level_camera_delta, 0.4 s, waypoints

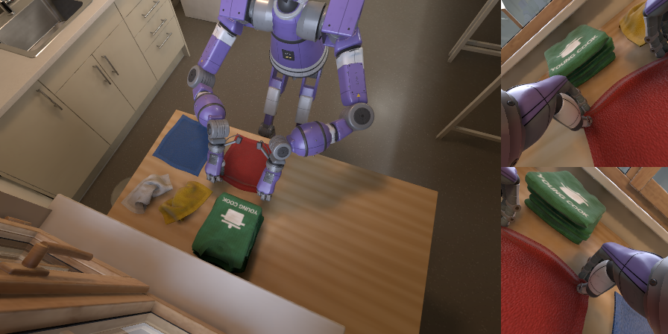R -206 979 441, 0 100 0, -34 0 -94, 10, tips 14 33 125, 21 58 126, 4 59 125, -12 61 121. L -21 979 367, 0 100 0, 44 0 90, 10, tips 15 -34 124, 21 -60 125, 4 -58 125, -13 -58 122. Base. Camera 1816, -7 90 44, 100 8 0

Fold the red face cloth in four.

R500504504500500500494t501501500i500498500m500492500r500493500 L501503503500500500490t500493500i500507500m500508500r500509500
